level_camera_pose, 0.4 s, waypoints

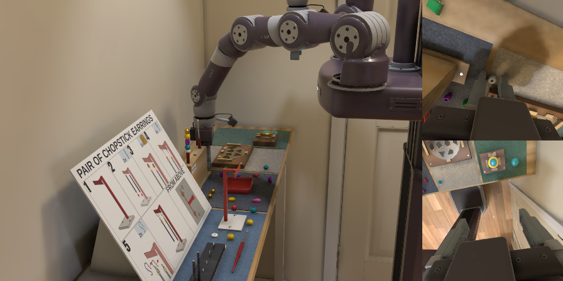R 277 262 1692, 0 100 0, 23 0 97, 94. L -31 571 1504, 0 100 0, 6 0 100, 25. Base. Camera 1389, -1 31 95, 100 2 0
R569565673500600500523500597094 L492643626500600500506500600025 B500500500

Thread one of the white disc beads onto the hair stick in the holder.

L492644626500600500506500600025
